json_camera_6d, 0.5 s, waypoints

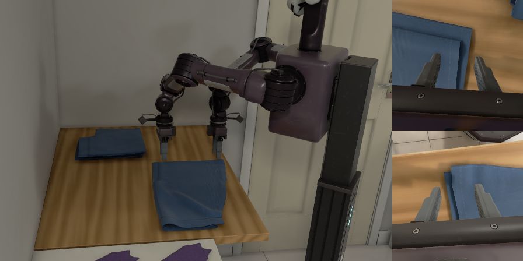R 84 90 1861, -4 96 28, 19 28 -94, 49. L -129 94 1819, -4 96 28, -18 -28 94, 49. Base. Camera 813, 6 -93 -37
{"right": {"position": [0.084, 0.090, 1.861], "rotation": [0.981, -0.018, 0.191, 0.188, 0.284, -0.940], "gripper": 0.049}, "left": {"position": [-0.129, 0.094, 1.819], "rotation": [-0.982, 0.016, -0.186, -0.183, -0.280, 0.942], "gripper": 0.049}, "base": [0.000, 0.000, 0.000]}

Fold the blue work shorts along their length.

{"right": {"position": [0.082, 0.121, 1.872], "rotation": [0.981, -0.016, 0.191, 0.188, 0.271, -0.944], "gripper": 0.049}, "left": {"position": [-0.131, 0.123, 1.829], "rotation": [-0.982, 0.015, -0.188, -0.185, -0.275, 0.944], "gripper": 0.049}, "base": [0.000, 0.000, 0.000]}
